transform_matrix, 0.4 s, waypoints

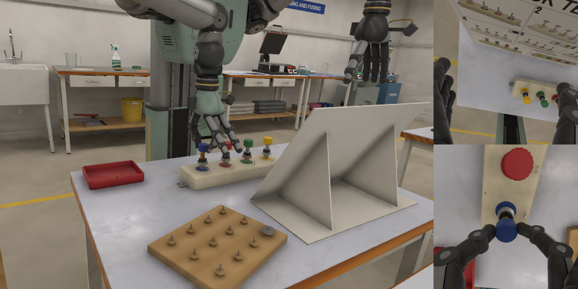R 385 -226 109, 0 0 -100, 100 7 1, 23, tips 0 -21 144, 23 104 128, 0 20 147, -23 104 128. L 620 94 312, 0 0 -100, 0 -100 0, 126, tips 0 76 145, 23 -74 147, 0 -74 147, -23 -74 147. Base. Camera 982 -713 357, -71 63 -30, 65 76 7
right matrix: -0.070 0.998 0.005 0.385 0.998 0.070 0.005 -0.226 0.004 0.005 -1.000 0.109; gripper: 0.023; thumb: 0.000 -0.021 0.144; index: 0.023 0.104 0.128; middle: 0.000 0.020 0.147; ring: -0.023 0.104 0.128
left matrix: 1.000 0.000 -0.003 0.620 0.000 -1.000 0.002 0.094 -0.003 -0.002 -1.000 0.312; gripper: 0.126; thumb: 0.000 0.076 0.145; index: 0.023 -0.074 0.147; middle: 0.000 -0.074 0.147; ring: -0.023 -0.074 0.147
base: 0.000 0.000 0.000

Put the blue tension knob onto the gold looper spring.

right matrix: 0.093 0.996 0.005 0.385 0.996 -0.093 0.005 -0.226 0.006 0.004 -1.000 0.110; gripper: 0.008; thumb: 0.000 -0.012 0.141; index: 0.023 0.104 0.129; middle: 0.000 0.010 0.144; ring: -0.023 0.104 0.129
left matrix: 1.000 0.000 -0.001 0.620 0.000 -1.000 0.001 0.093 -0.001 -0.001 -1.000 0.312
